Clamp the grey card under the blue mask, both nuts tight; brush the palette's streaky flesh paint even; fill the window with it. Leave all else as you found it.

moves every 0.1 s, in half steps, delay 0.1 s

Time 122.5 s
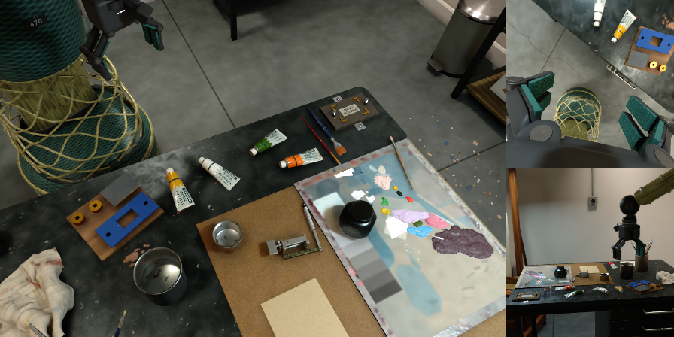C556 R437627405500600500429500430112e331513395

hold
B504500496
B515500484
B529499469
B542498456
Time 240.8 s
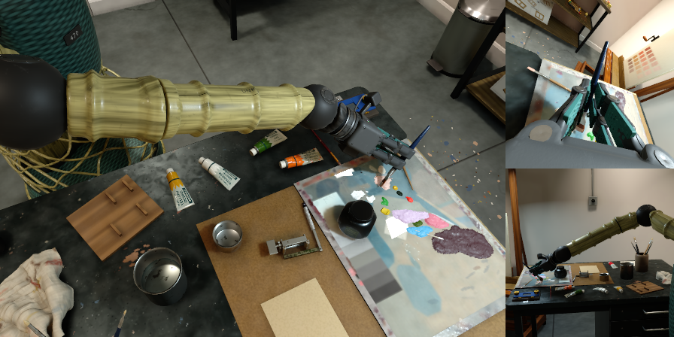C556 R577664374585551488513457411010e427586336

R524492490
R529498487
R523504488
R511506496
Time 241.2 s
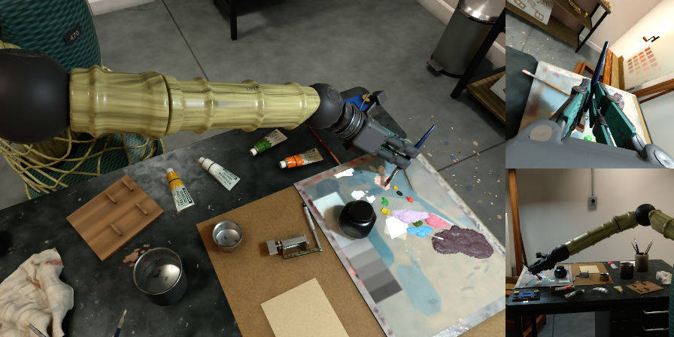C556 R581663372585551488513457411010e429586339

R497506502
R481502511
R472500515
R471500517
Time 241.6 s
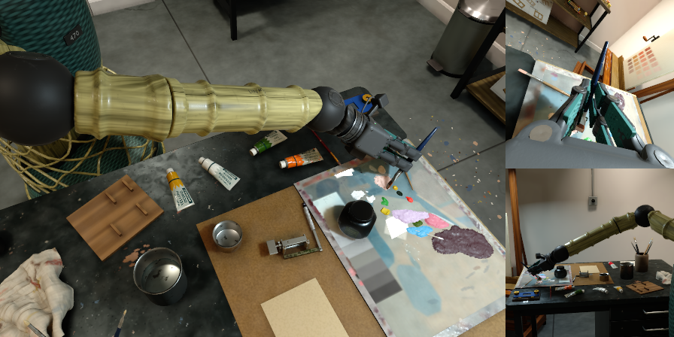C556 R579664373585551488513457411010e428586337

R483496515
R511490510
R533492508
R540498509
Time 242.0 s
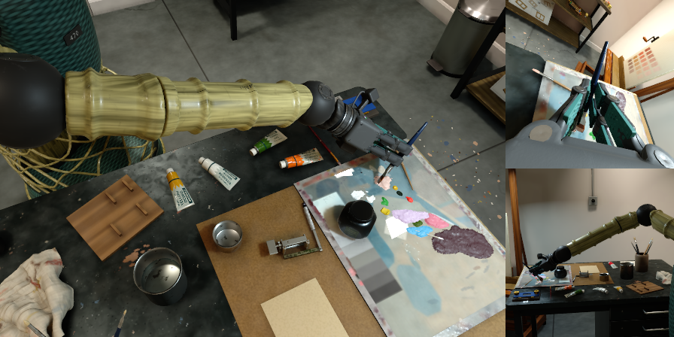C556 R579662375585551488513457411010e429585339

R532504507
R515506502
R495506503
R476502503
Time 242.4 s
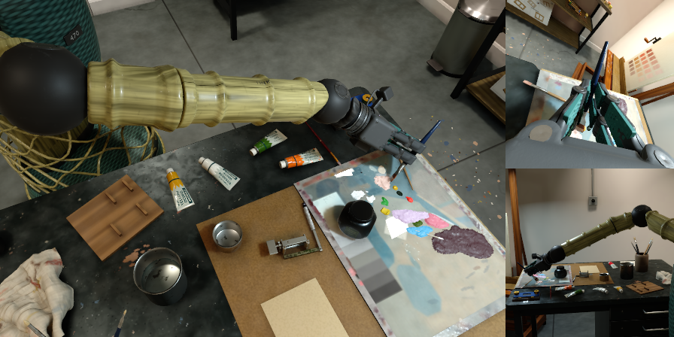C556 R584664376585551488513457411010e432587342

R464500505
R461500505
R476498503
R507490500
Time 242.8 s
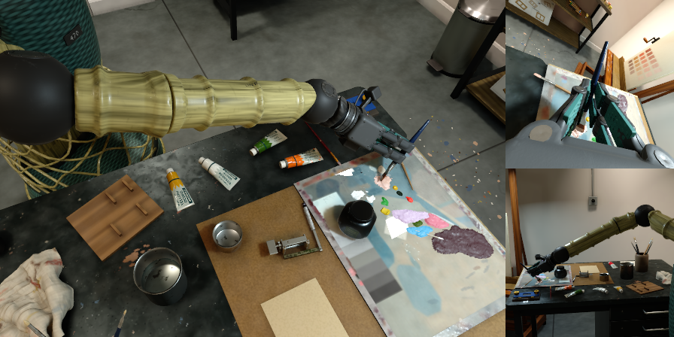C556 R577664377585551488513457411010e428586338

R531490498
R539498495
R530504496
R515508498
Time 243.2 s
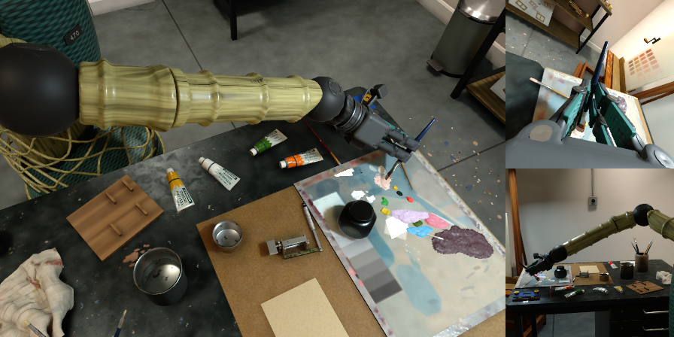C556 R583663376585551488513457411010e432586342

R497506502
R477502504
R464500505
R459500506
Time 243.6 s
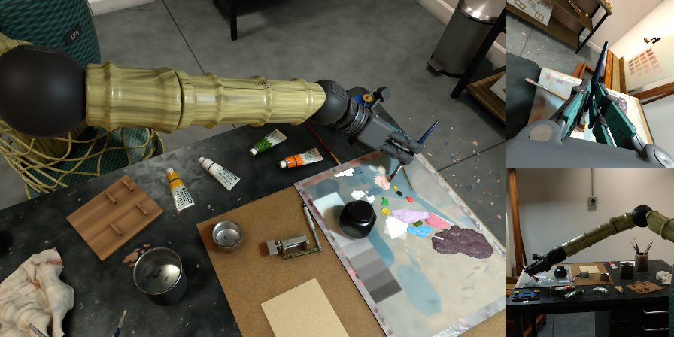C556 R581664377585551488513457411010e430586340

R476496503
R507490500
R531492498
R539498495
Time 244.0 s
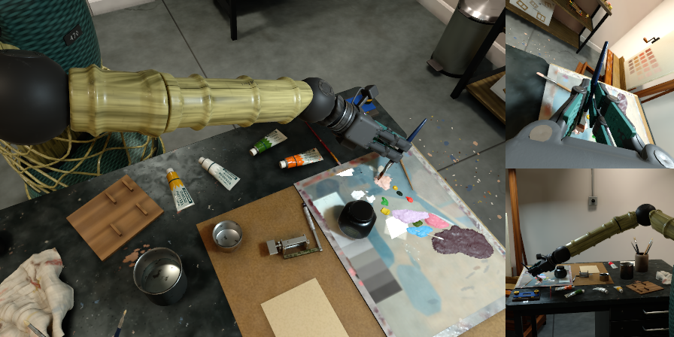C556 R579663377585551488513457411010e429585340

R530504496
R515508498
R497506502
R477502504
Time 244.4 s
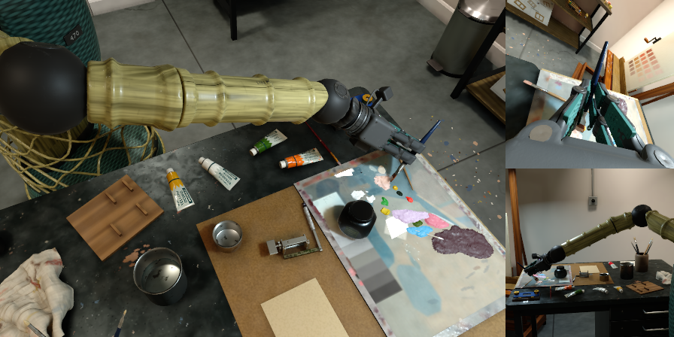C556 R584664376585551488513457411010e432587342

R464500505e478504471
R461500505e475500471
R469500502
hold
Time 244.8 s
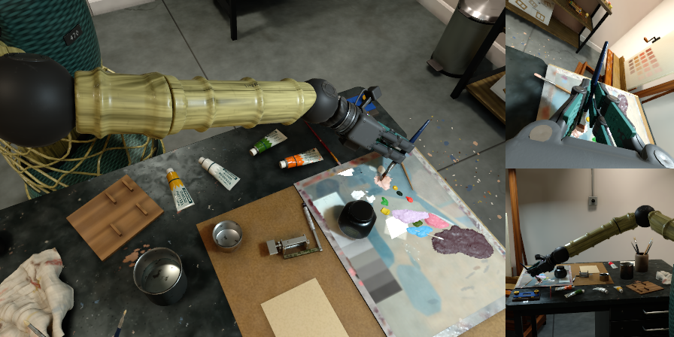C556 R577664377585551488513457411010e428587338

R497500502
hold
hold
R518494499
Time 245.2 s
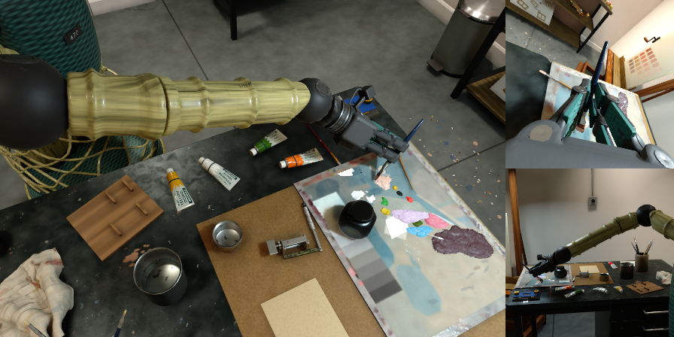C556 R575664378585551488513457411010e427586337

R533488497
R537494496
R533500497
R521506497
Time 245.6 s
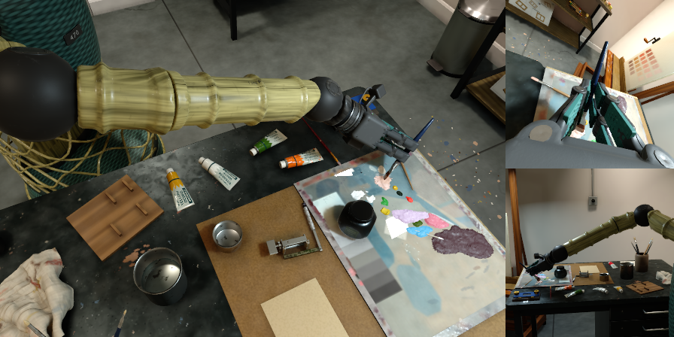C556 R582663377585551488513457411010e431586342

R504508500
R483504503
R468500505
R462500507
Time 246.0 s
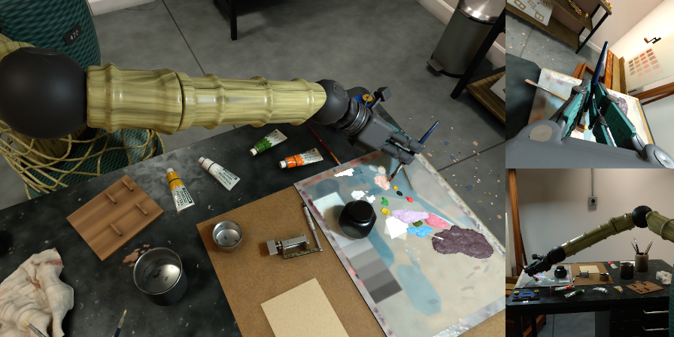C556 R582664377585551488513457411010e431587341

R468500505
R496494500
R523490496
R537494496
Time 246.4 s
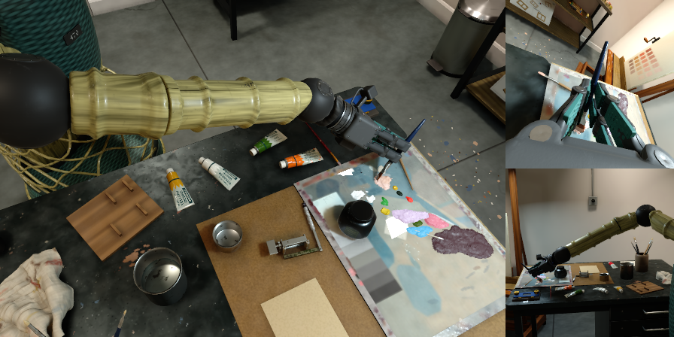C556 R578663377585551488513457411010e429586339

R536500497
R521506497
R504508500
R483504503
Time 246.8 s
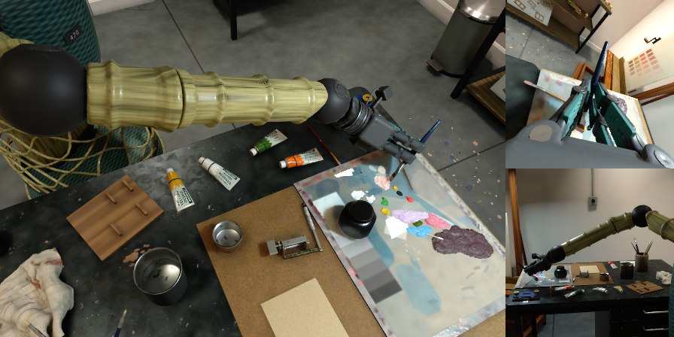C556 R584664376585551488513457411010e432587342

R468500505
R462500507
R465500504
R494494501
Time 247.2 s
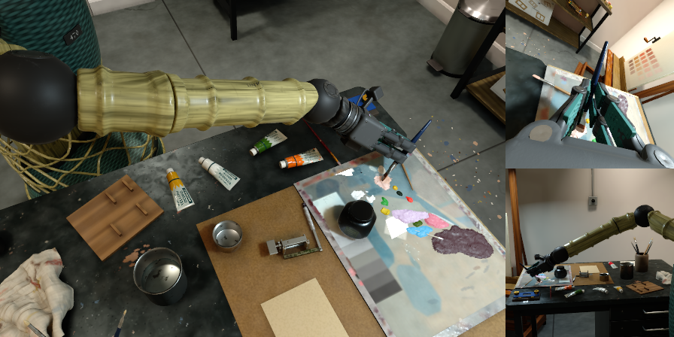C556 R578664377585551488513457411010e429586339

R523490496
R538494493
R536500495
R521506497
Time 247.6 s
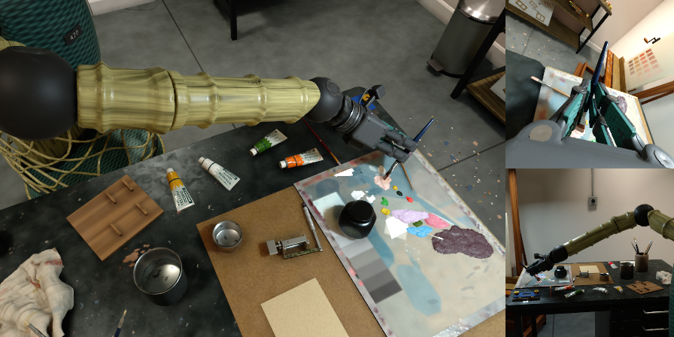C556 R581663377585551488513457411010e430586341

R504508500
R485504498
R468500493
R460500491
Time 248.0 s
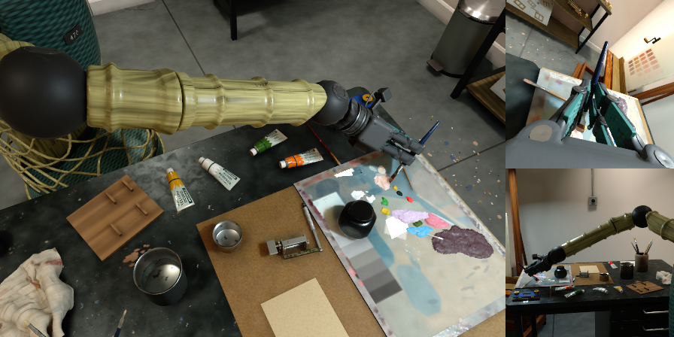C556 R582664376585551488513457411010e430587339

R466500490
R491494489
R515490486
R527494486
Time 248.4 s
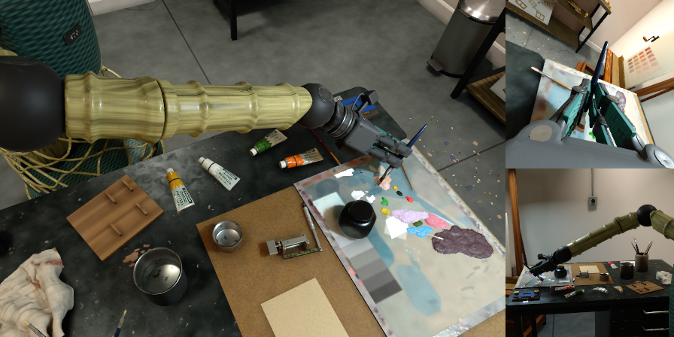C556 R577663373585551488513457411010e427585337

R525502487
R516506492
R504506500
R486502508
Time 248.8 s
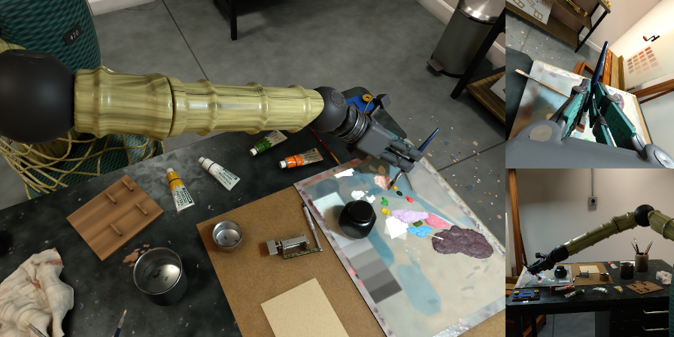C556 R582664371585551488513457411010e429586339

R473500514
R470500516
R476500514
R497494502
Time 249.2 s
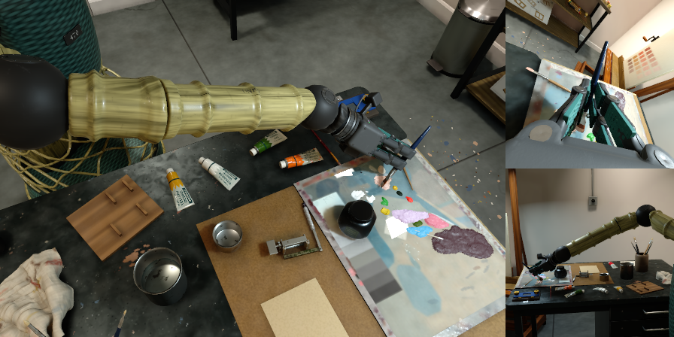C556 R577664374585551488513457411010e426586336

R518490491
R529494487
R527502486
R515506491
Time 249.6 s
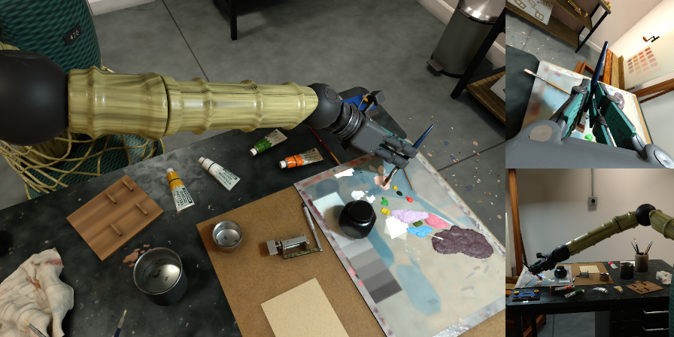C556 R580663372585551488513457411010e429586339

R503506498
R488502507
R476500514
R470500516
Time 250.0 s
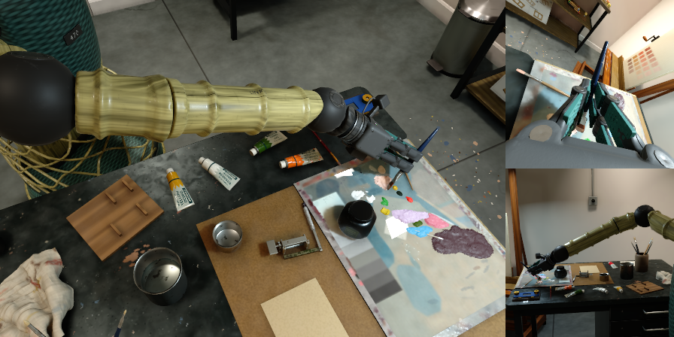C556 R580664372585551488513457411010e428586338

R474500515
R497494507
R522490498
R532494495
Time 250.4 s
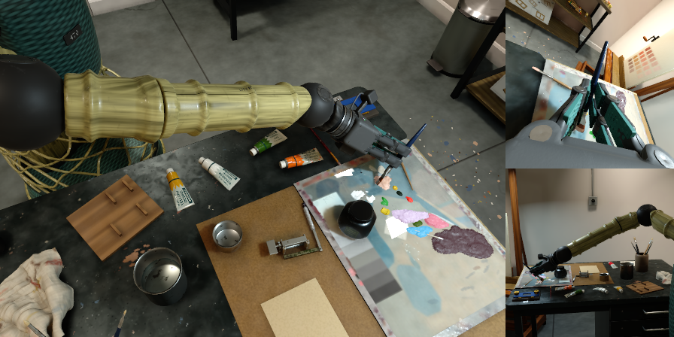C556 R577663374585551488513457411010e428585338

R529502494
R517506497
R503508498
R482502497
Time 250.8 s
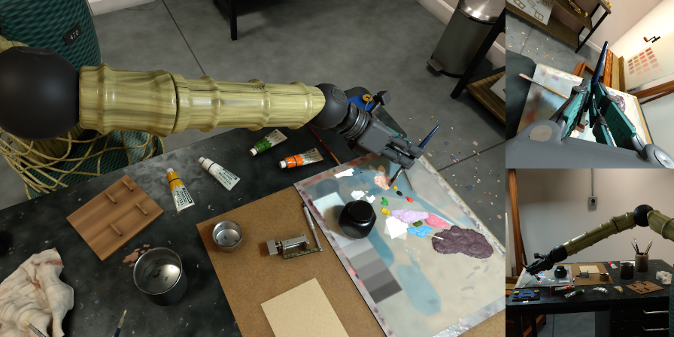C556 R582664373585551488513457411010e430587340

R468500493
R475500494
hold
hold
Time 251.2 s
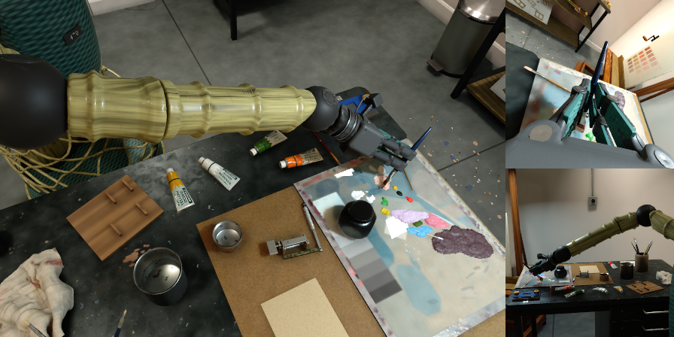C556 R578664372585551488513457411010e427586337

R506494510
R510490520
R512494523
R511502522
